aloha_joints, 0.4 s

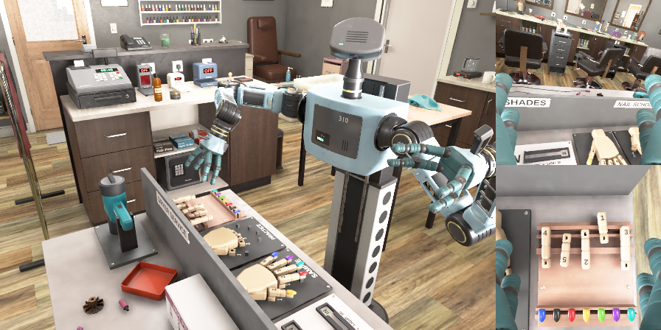R joints 95 66 -91 126 -114 80 -21, 494 -240 167, 50 -6 -87, -12 -99 0, 112, tips 19 -66 131, 19 66 131, -19 66 131, -19 -66 131. L joints -2 45 61 123 97 -73 85, 423 430 401, 92 -40 -7, -37 -90 24, 112, tips 19 66 131, 19 -66 131, -19 -66 131, -19 66 131. Torso joints 672. Base. Camera 1051 706 704, -57 -71 -42, -78 62 1
[-0.041, 0.782, 1.064, 2.139, 1.696, -1.277, 1.479, 1.00, 0.019, 0.066, 0.131, 0.019, -0.066, 0.131, -0.019, -0.066, 0.131, -0.019, 0.066, 0.131, 1.665, 1.159, -1.589, 2.201, -1.987, 1.399, -0.372, 1.00, 0.019, -0.066, 0.131, 0.019, 0.066, 0.131, -0.019, 0.066, 0.131, -0.019, -0.066, 0.131, 0.672, 0.000, 0.000, 0.000]

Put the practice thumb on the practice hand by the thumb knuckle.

[-0.040, 0.785, 1.063, 2.139, 1.696, -1.276, 1.482, 1.00, 0.019, 0.066, 0.131, 0.019, -0.066, 0.131, -0.019, -0.066, 0.131, -0.019, 0.066, 0.131, 1.668, 1.159, -1.590, 2.202, -1.987, 1.400, -0.371, 1.00, 0.019, -0.066, 0.131, 0.019, 0.066, 0.131, -0.019, 0.066, 0.131, -0.019, -0.066, 0.131, 0.663, 0.000, 0.000, 0.000]
